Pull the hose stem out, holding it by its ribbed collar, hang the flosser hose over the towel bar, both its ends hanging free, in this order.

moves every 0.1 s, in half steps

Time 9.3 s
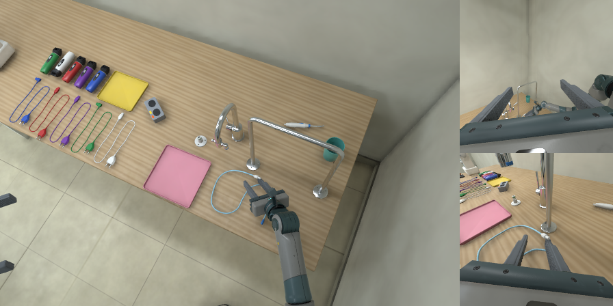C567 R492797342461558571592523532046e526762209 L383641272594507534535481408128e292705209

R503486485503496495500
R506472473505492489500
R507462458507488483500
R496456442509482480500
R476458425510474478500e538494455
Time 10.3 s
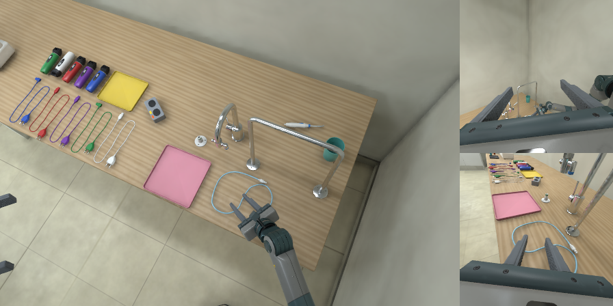C567 R476791320450560563579502561046e535761197 L383641272594507534535481408128e292705209

R414544449503468495500
R439550473
R460548492
R476540503
R487532505500498500500
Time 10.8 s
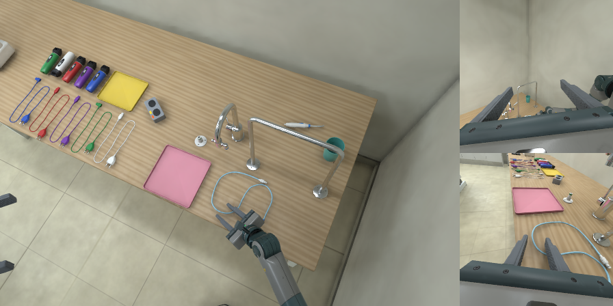C567 R464801314443560556570500571046e533762197 L383641272594507534535481408128e292705209

R493520503
hold
hold
hold
hold
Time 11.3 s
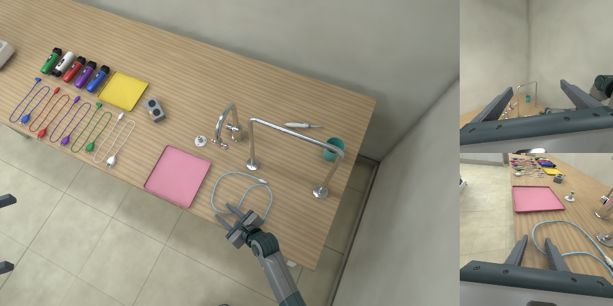C567 R463803315443560556570500572046e532762198 L383641272594507534535481408128e292705209

R499504497500500500460
R498506499500500500460
R500506500500500500464
hold
R502502501
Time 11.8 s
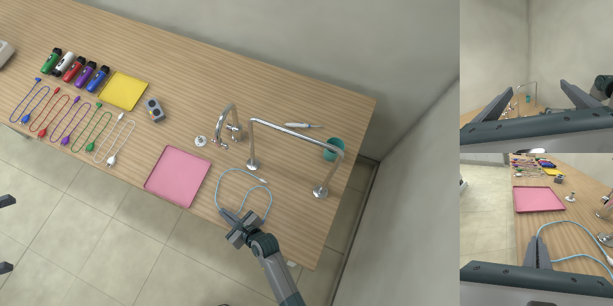C567 R463803314442560556570500572003e532762198 L383641272594507534535481408128e292705209

R502496501
R502484501
R503470502
R503450499
R506436499
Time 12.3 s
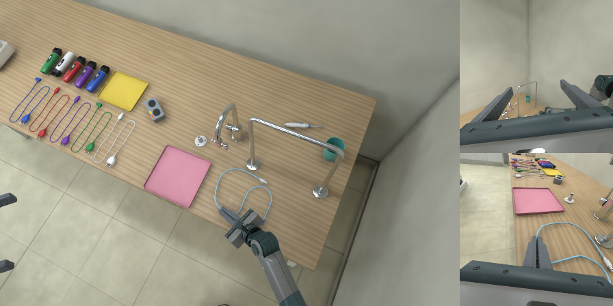C567 R463800315443560556570500572003e533762198 L383641272594507534535481408128e292705209

R507420500
R512406503499500502500
R515392506499502502500
R517378507498502503500
R522366507499502504500e522480542
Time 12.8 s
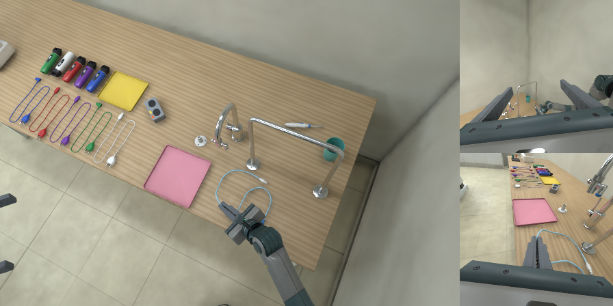C567 R465781316443560556570501571003e537759202 L383641272594507534535481408128e292705209

R526358508499502504500
R529354508499504504500
R532352510498504503500
R534352511497504505500
R535352512497504505500
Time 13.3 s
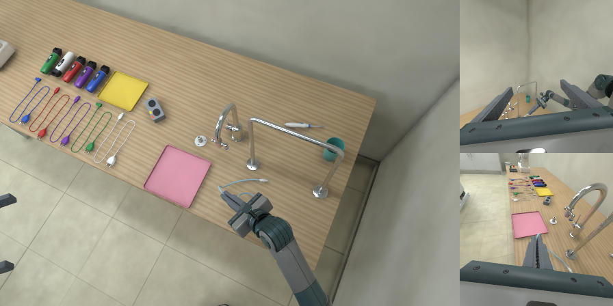C567 R471753318443559557572504569003e543753213 L383641272594507534535481408128e292705208

R536354510498504506500
R536352510499504504500e528446582
R536352510499504504500
R536352510499506504500
R536354510
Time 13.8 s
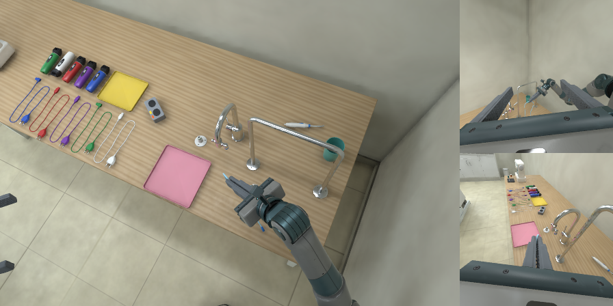C567 R478724321443558558574507567003e550742228 L383641272594507534535481408128e292705208

R536352510502506504500
R538350509502506504500e523420583
R538350509503508502500e522416581
R538350509505508503500e519412578
R538350509505508503500e518406573
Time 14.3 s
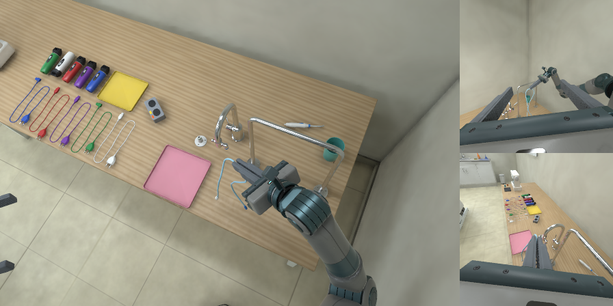C567 R485696323444556561577507563003e555726244 L383641272594507534535481408128e292705208

R537350506506508502500e519404568
R538350504508508503500e515400563
R538350504509510501500e519394557
R538350504509510501500e539380539
R540350505511510502500e536376532
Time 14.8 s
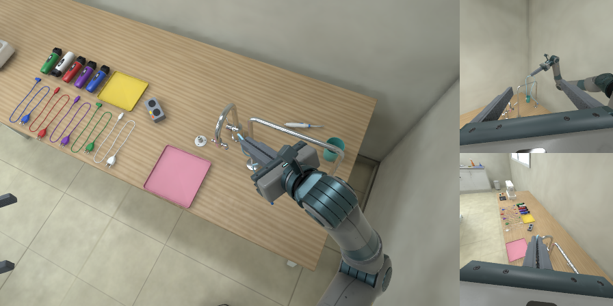C567 R492666325448553567581506559003e560705256 L383641272594507534535481408128e292705208

R541350504511510502500
R541350504512510503500e523382523
R540352505512512501500e527382514
R542358509511516502500e517386514
R543366512509518504500e512396511
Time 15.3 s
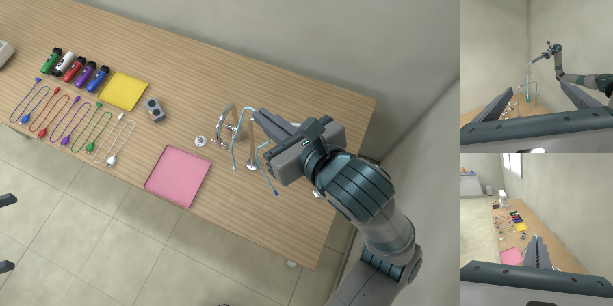C567 R501638327453548574585502553003e566681260 L383641272594507534535481408128e292705208

R544380518508522506500e506408509
R544394525507526507500e502420508
R545412530503530509500e490436515
R543426537502532511500e481446521
R543444544498536513500e484452516 Le501500498
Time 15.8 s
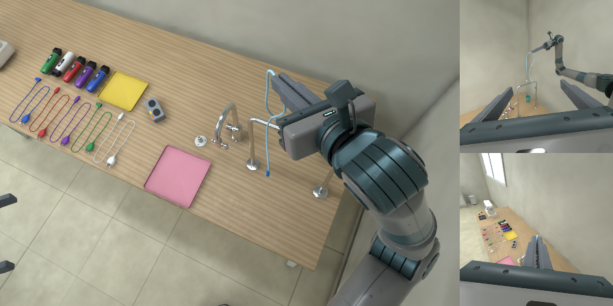C567 R509618332464544582593506537003e566665263 L384641272594507534535481408128e292705209

R543458547497540515500e492456509 Le500500500
R544474549494542515500e489466509
R543484551493542517500e484472513
R538494548493538517500e478482519
R533500544494536515500
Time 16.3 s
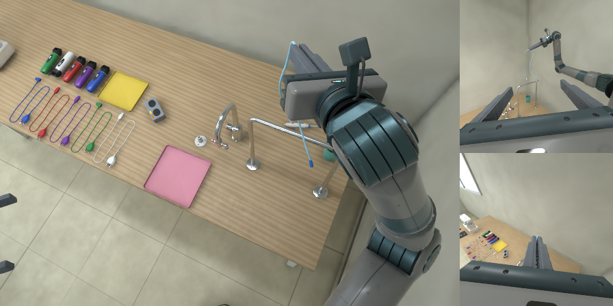C567 R518613342482545588598517511003e563658265 L383641272594507534535481408128e292705208

R527500538497530512500
R525500531496526509500
R519500522497522508500
R515500517497518508500e491484506
R509498511e502484497
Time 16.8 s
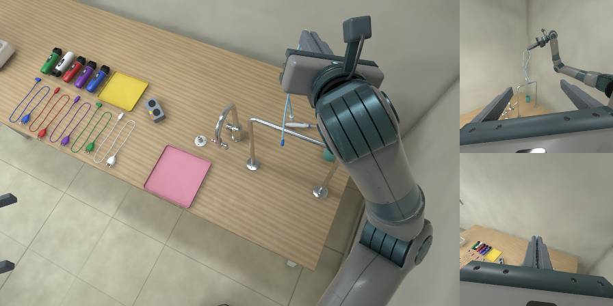C567 R523613349495546588597524493003e560656268 L383641272594507534535481408128e292705208

R505498506498508503500e507486493
hold
R501498498
R499498497500500500500
R499498497
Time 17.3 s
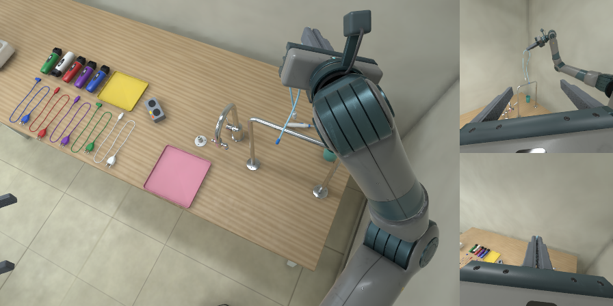C567 R523613350497547588596526489003e561654266 L383641272594507534535481408128e292705208

hold
hold
hold
hold
R499498494
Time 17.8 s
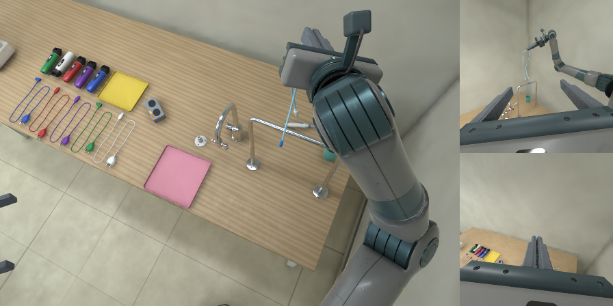C567 R523614350497547588596526490003e561654266 L383641272594507534535481408128e292705208

R497498493
hold
hold
hold
hold
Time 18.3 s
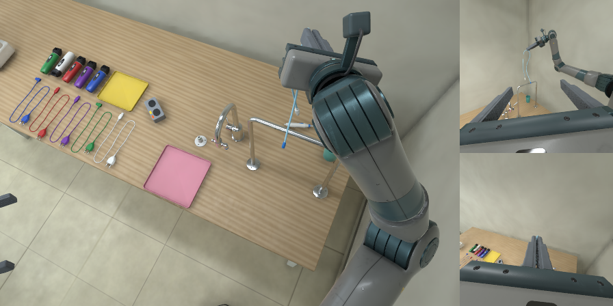C567 R523614350497547588596526490003e561654266 L383641272594507534535481408128e292705208

R499496497
hold
hold
hold
hold
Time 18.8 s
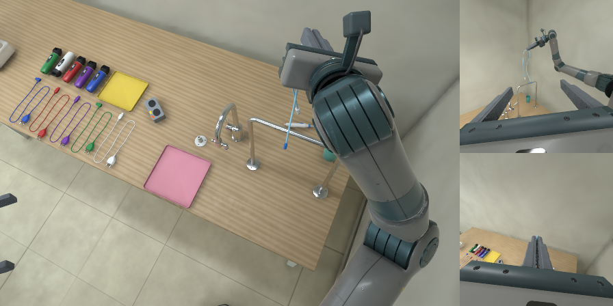C567 R523613350497547588596526490003e561654266 L383641272594507534535481408128e292705208

hold
hold
hold
hold
hold
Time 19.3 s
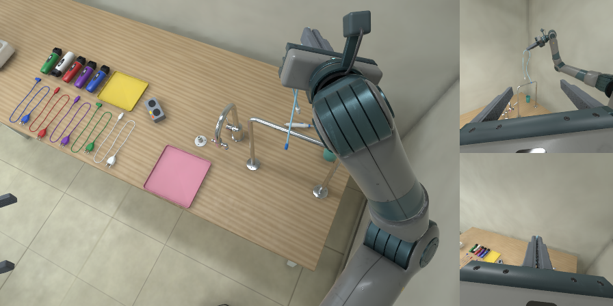C567 R523613350497547588596526490003e561654266 L383641272594507534535481408128e292705208

hold
R499506497499502497500
R499518497498504496500
R499542497497506493500
R499564497494510491500
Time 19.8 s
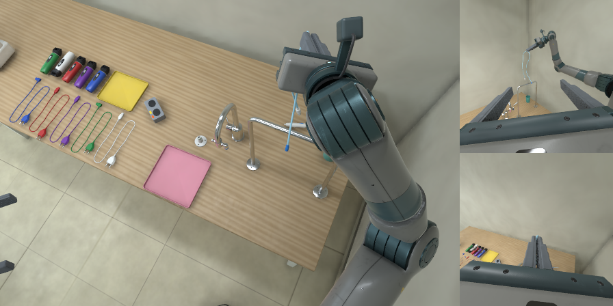C567 R523617350500548588596523487003e562655266 L383641272594507534535481408128e292705208

R499592497493514485500
R498616496490518483500e516534487
R498636496488520482500e521538483
R498646496488522482500e518538484
R498652496487520484500
